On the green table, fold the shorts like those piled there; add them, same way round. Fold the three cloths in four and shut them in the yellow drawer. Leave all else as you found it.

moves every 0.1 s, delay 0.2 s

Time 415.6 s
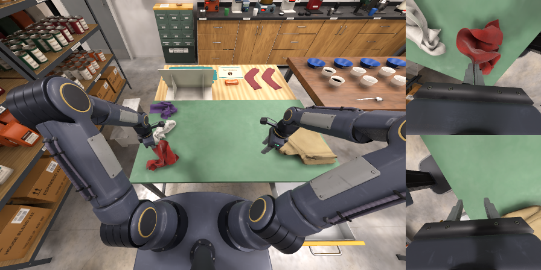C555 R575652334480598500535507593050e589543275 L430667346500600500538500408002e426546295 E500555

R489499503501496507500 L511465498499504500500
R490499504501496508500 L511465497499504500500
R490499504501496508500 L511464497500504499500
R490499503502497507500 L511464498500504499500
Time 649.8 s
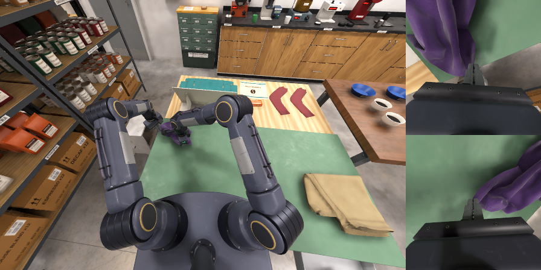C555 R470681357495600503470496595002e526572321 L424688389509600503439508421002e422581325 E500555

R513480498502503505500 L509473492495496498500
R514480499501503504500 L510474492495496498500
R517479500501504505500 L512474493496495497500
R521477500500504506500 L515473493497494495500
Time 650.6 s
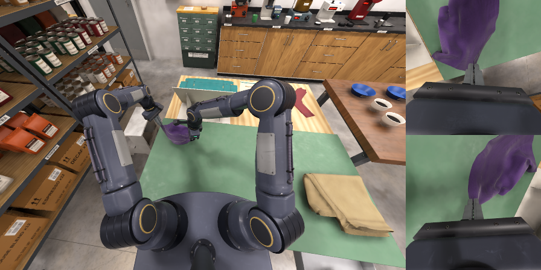C555 R483664357481598507481490598002e544559316 L433666384518598492451502413002e424571320 E500555

R522476501500504506500 L517474492497494495500
R522476500500504506500 L517473493498494495500
R522475501500504506500 L517473493498494495500
R522475501500504506500 L517473492497494494500
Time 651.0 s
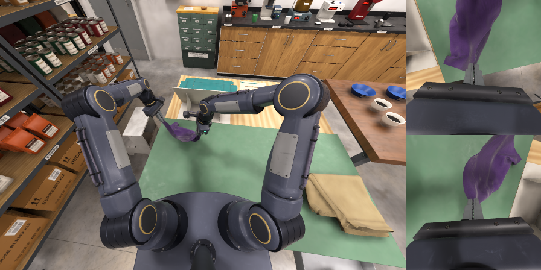C555 R493653358473596508488488599002e558553310 L440655381526596490459502409002e424565315 E500555

R522476501499503505500 L518475492497494495500
R522478502499503505500 L519476493498495496500e506489493
R524478503498503505500 L520476493499495496500e507489492
R525478502497503504500 L522478493499495496500
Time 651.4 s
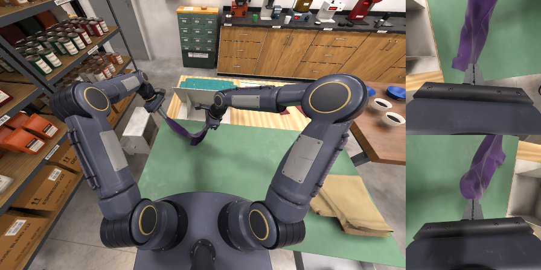C555 R503642359464593509495488599002e571549301 L449642378535593489468501405002e425559310 E500555

R524479502497503504500 L521479493499496496500
R524479503498503504500 L521478493499496497500
R524479503498503504500 L521478493499495497500
R524478503498503504500 L522479493499495496500
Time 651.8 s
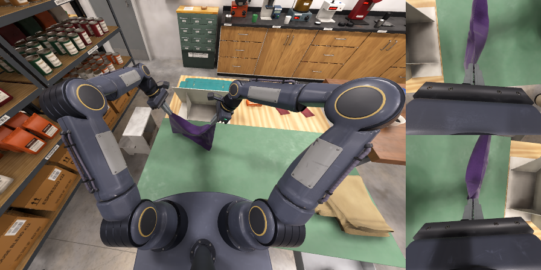C555 R512633360459591508499491600002e577548296 L457634376541591491474502403002e427555307 E500555

R524479503497503503500 L522479494499496496500
R524479503497503503500 L521479494498496497500
R524479503497503504500 L521478493498495497500
R524479502498503504500 L521478493499495496500
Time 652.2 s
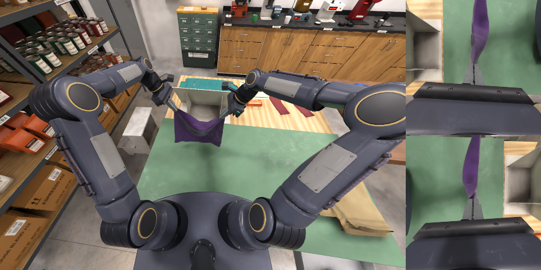C555 R524623362454588506505495600002e583547290 L467623373546588492482501402002e429550303 E500555

R524479502498503504500 L521478493499496496500
R522480502498502504500 L519480494499496497500
R514487501 L512487496
R504496500 L504495498500499499500
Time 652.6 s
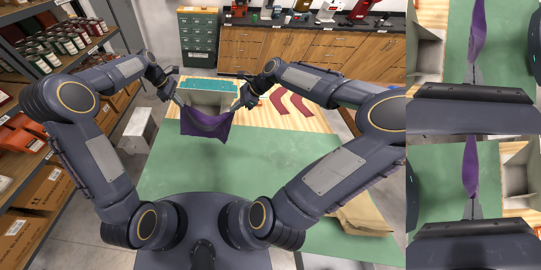C555 R535613364448585506509499600002e586546286 L477614371551586493488499401002e430547299 E500555

hold
hold
hold
hold
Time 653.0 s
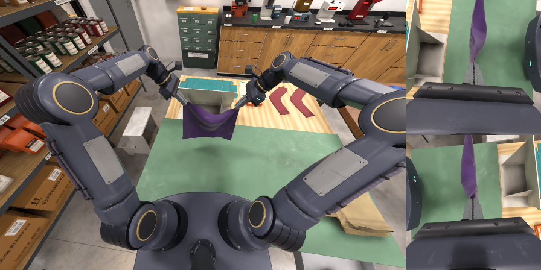C555 R537611364447585505510500600002e586546286 L479612370552585494490499401002e430547298 E500555

L499500498
R498500498 L498501498
hold
hold
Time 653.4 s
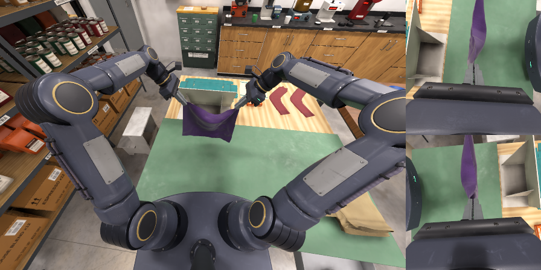C555 R537611364447585505510500600002e586546286 L479612370552585494490499401002e430547298 E500555

R500499499 L500499499
hold
hold
hold
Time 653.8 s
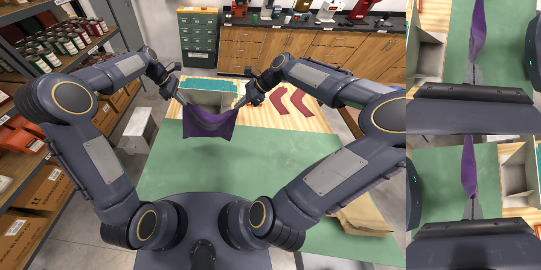C555 R537612364447585505510500600002e586546286 L478612370552585494490499401002e430547298 E500555

hold
hold
hold
hold
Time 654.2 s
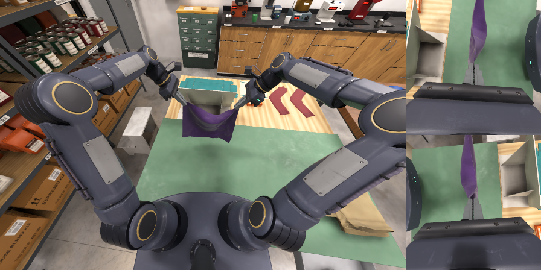C555 R537612364447585505510500600002e586546286 L478612370552585494490499401002e430547298 E500555

hold
hold
hold
R502502502500501501500 L499502503500500499500
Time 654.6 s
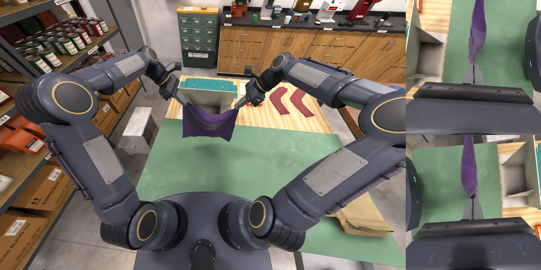C555 R537612364447585505510500600002e586546286 L478612370552585494490499401002e430547298 E500555

R504505506500501502500 L497504506500500498500
R505507507500500503500 L497505508500500497500
R504507507500500503500 L497505507500500497500
R504506507500500503500 L497505507500499497500
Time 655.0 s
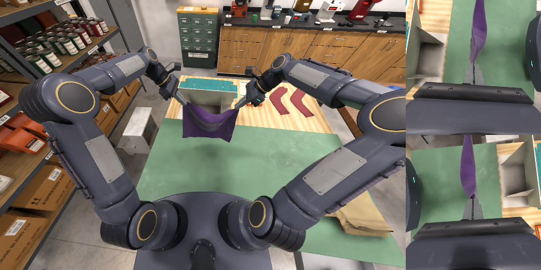C555 R538613366446584506510500599002e587547288 L478613372554584494490499401002e430548300 E500555

R504506506501500502500 L497505507500499497500
R504507506501500502500 L497505507500500498500
R504506507500500503500 L497505507500500498500
R505506507500500503500 L498505507500500497500
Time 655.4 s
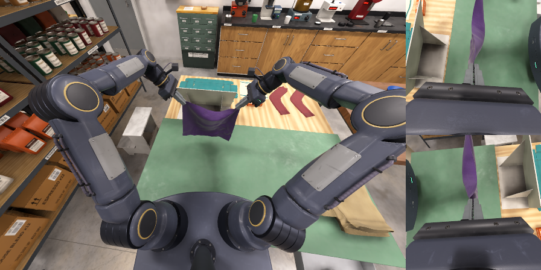C555 R540617369442581506510500600002e589551291 L476616376558581494490500400002e429552304 E500555

R504507506501501502500 L498505507500500497500
R504507506501501502500 L496505507500500497500
R504506506500500503500 L497505507
R504506507500500503500 L497505508500499497500
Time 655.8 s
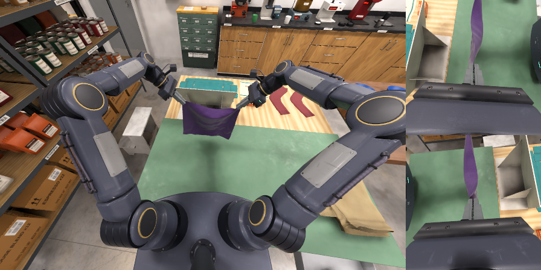C555 R542619373439579506510500599002e590553294 L475619379560579494490500401002e428554307 E500555

R504506506500500502500 L497505507
R503503503
L500500500501500499500
L500499499
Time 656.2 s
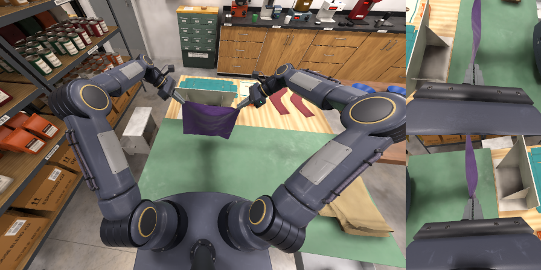C555 R543622376436577506510501599002e592557297 L474621383563577494490500400002e427558310 E500555

L499499499500500500500
hold
hold
hold
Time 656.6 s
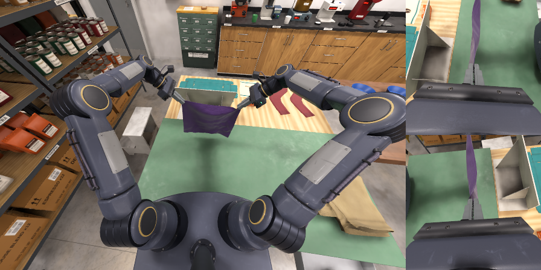C555 R544623376436577506510501599002e592557297 L474621383564577494490500401002e427558311 E500555

hold
hold
hold
hold
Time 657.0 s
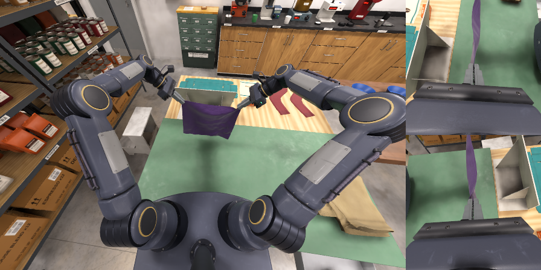C555 R544623376436577506510501599002e592557297 L474621383564577494490500401002e427558311 E500555

hold
hold
hold
hold
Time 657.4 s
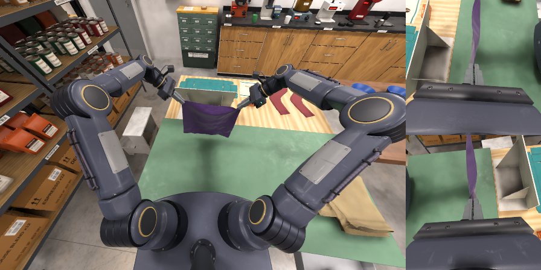C555 R544623376436577506510501599002e592557297 L474621383564577494490500401002e427558311 E500555

hold
hold
hold
hold
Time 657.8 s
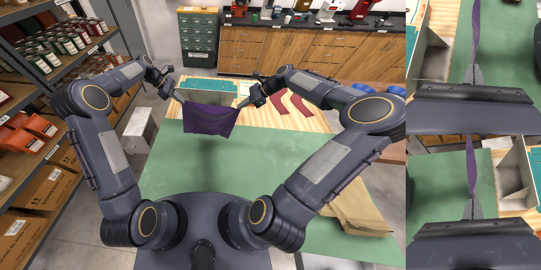C555 R544623376436577506510501599002e592557297 L474621383564577494490500401002e427558311 E500555

hold
hold
hold
hold
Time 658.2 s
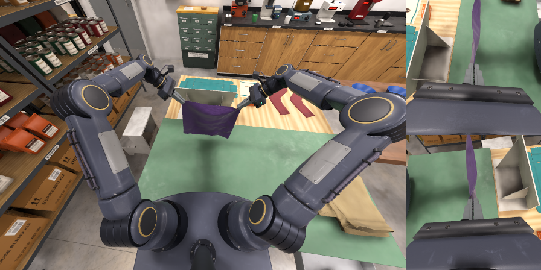C555 R544623376436577506510501599002e592557297 L474621383564577494490500401002e427558311 E500555

hold
hold
hold
R499507497 L499507496
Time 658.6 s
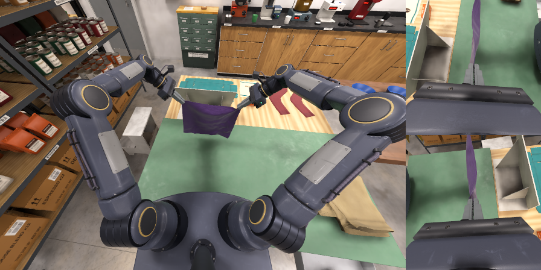C555 R544623376436577506510501599002e592557297 L474621383564577494490500401002e427558311 E500555

R499515494501500501500 L499515494
R499519493 L499517493
R499517492 L499516492
R498514488500500499500 L498514488
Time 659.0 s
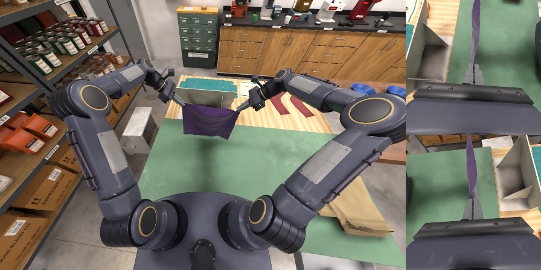C555 R544627375436576507510500599002e593558297 L474626382564577494490500401002e426558310 E500555

R498512484 L498512484500500501500
R498510482500500499500 L498509482500500502500
R498510482500500498500 L498510482
R498509483 L497510483500500501500e500493493
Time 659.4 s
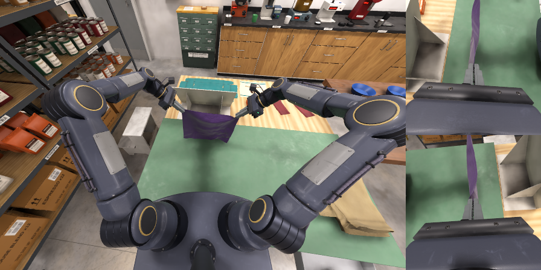C555 R543634369436577507510500599002e595557295 L473632376563578494490500401002e424556308 E500555

R498510483 L497510483500500501500
R498510483500500499500 L498510483500500502500
R498510483500500498500 L498511483
R498511482500499498500 L498511483500500502500
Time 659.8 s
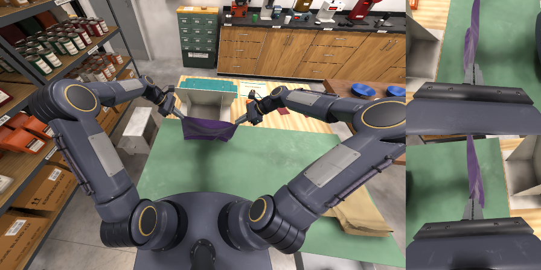C555 R542639363438578507510500599002e595555292 L473637369562578494490500401002e424554305 E500555

R498512483499499498500 L498511483
R498511484 L499511483500500502500
R498511483500500498500 L498512483
R499511483 L498511484500500502500
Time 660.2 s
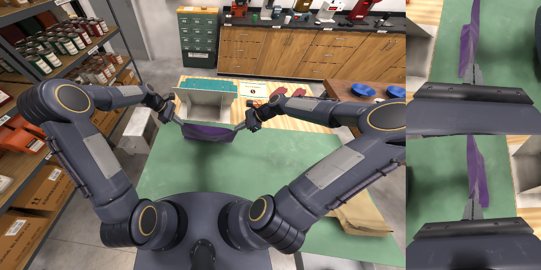C555 R541644356440580506510500600002e595554290 L472642362560580494490500401002e423552302 E500555

R499511483500500498500 L498511484
R498512483 L498512483501500502500
R498511484500500498500 L498511484
R498511484 L498511484500499502500
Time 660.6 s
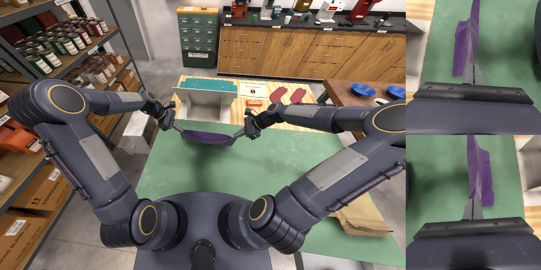C555 R541650348442581506510500600002e596553287 L471648355557582494490500401002e421550299 E500555

R498511484500500499500 L498511484
R498511483499500498500 L498511483500500501500
R498511483 L498511483500500502500
R498511483500500498500 L498511483
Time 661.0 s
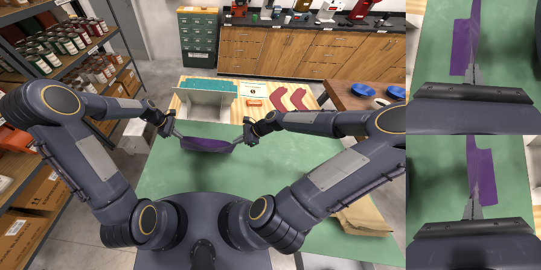C555 R540655342444582506510500600002e596553286 L471653349556583494490500400002e421550298 E500555

R499511482 L498511483500500502500
R498510483500500499500 L498511484
R498511484500500498500 L498511483501500501500
R498511483 L498511483501500502500
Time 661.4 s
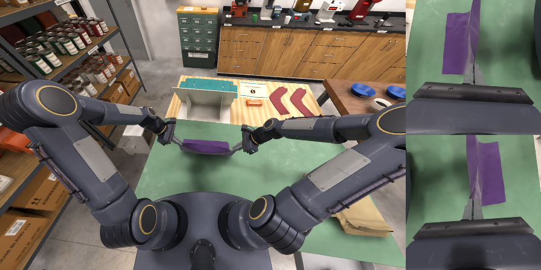C555 R540660335446584505510500600002e596552285 L470658342553584494490499400002e420549297 E500555

R498511483500500499500 L498510483500500502500
R498511483500500498500 L498511483
R498511483 L498511483500500501500
R498510483500500498500 L498511484500500502500
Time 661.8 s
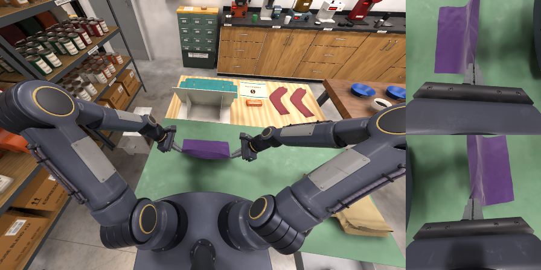C555 R539665328448585505510500600002e597553286 L469663335552586495490500400002e419549296 E500555

R499510484 L498510485
R499506490 L499506490500500501500
hold
hold
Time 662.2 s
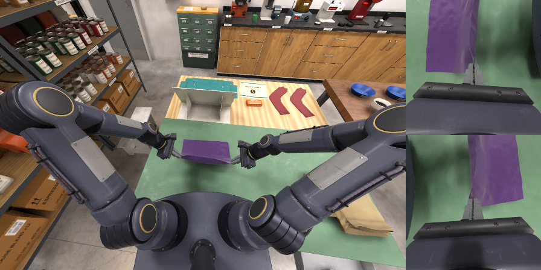C555 R538670321450586505510500600002e597554287 L468668328550586494490499400002e418550297 E500555

hold
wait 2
R500499500
hold
hold
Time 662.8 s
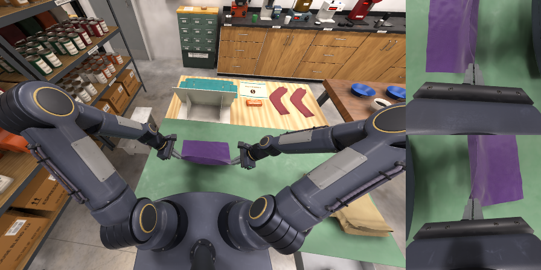C555 R538670321450586505510500600002e597554287 L468668328550587494490499401002e418550297 E500555

hold
R500499506498502498500 L500499506499497502500
R500498514496505497500 L500499513497495504500
R500498517495506496500 L500499516496495505500
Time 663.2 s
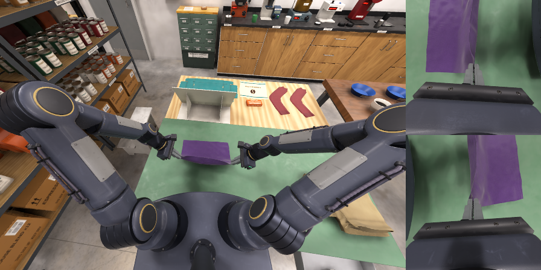C555 R538670323451587505511501599002e596553288 L468668329549587495492499400002e419550297 E500555

R500499515495505496500 L500499515497495505500
R500499515495505496500 L500499515497495505500e517499508
R501499515496505496500 L500500514497495504500e517501509
R501500516496505496500 L500501515497495504500
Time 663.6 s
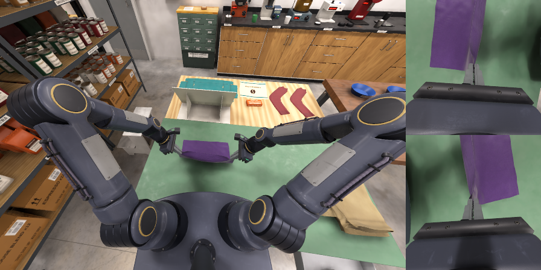C555 R538669329455589502518507598002e591552291 L468668336543590494498494400002e424550300 E500555

R500502515496505496500 L500502515497495504500
R499502515496505497500 L500503515497495504500
R500502515496505497500 L500503514496495504500
R500502516496505496500 L500503515496495505500
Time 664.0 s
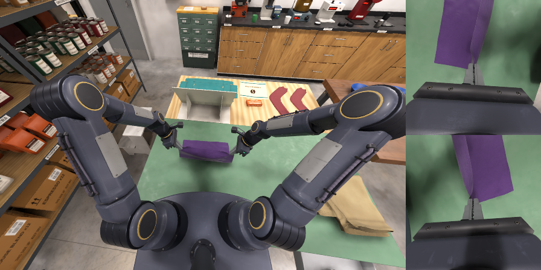C555 R538670337461592499527512595002e585552298 L469669343538592492507488401002e432551305 E500555

R500502516496505496500 L500503515497495505500
R500504514496505496500 L499505513497495504500
R500506513496505497500 L500507512497495504500
R499508513496505497500 L500509512497495505500
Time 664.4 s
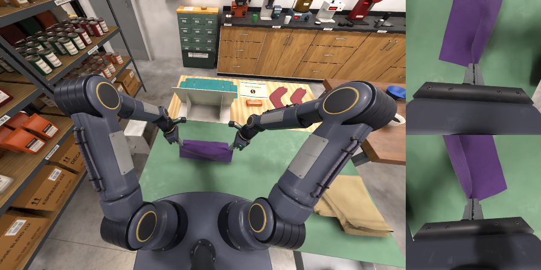C555 R538671344466594496535517592002e579554304 L468671350532594489516483403002e437554309 E500555

R500509512495505496500 L500509512497495505500
R500509512495505496500 L499509512496495504500
R500509513496505496500 L499509512496494504500
R500508513496505496500 L500509511497494505500
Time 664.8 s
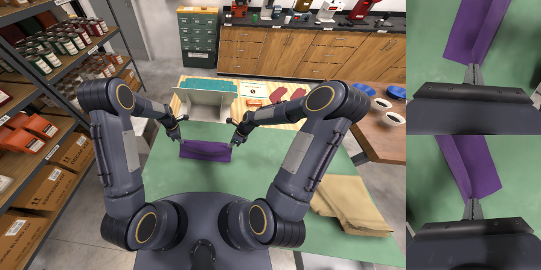C555 R538675349470595492542521588002e576557309 L468674355527595487524480405002e442557313 E500555

R499508512496505496500 L500509511497495505500
R499510511496505497500 L500511511497496504500
R500512510496505497500 L499513510497496504500
R500513509496504497500 L499513509497495504500
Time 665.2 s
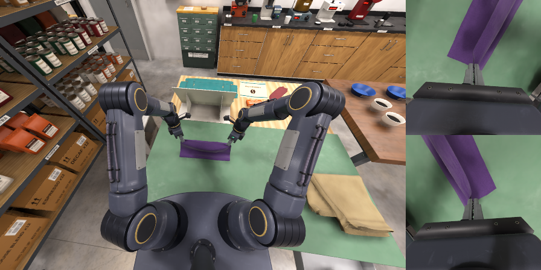C555 R538679355475596488550524583002e571562315 L468679361522596483533477408002e447563318 E500555

R499512509497504497500 L500513508497495504500
R499512509497504496500 L500513508498496504500
R500512508497504497500 L499513508498496503500
R500513508497504498500 L499513507498496503500
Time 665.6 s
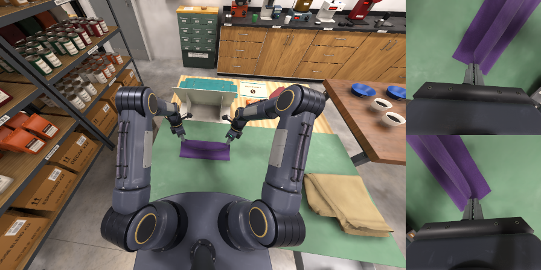C555 R538685360479596483557526578002e566568321 L468685365517596480540474412002e452570323 E500555

R500514507497503498500 L500514507498497503500
R500515507498503498500 L500515506498498502500
R500514505499502498500 L499514505499498501500
R500508502499501499500 L500508503500498501500
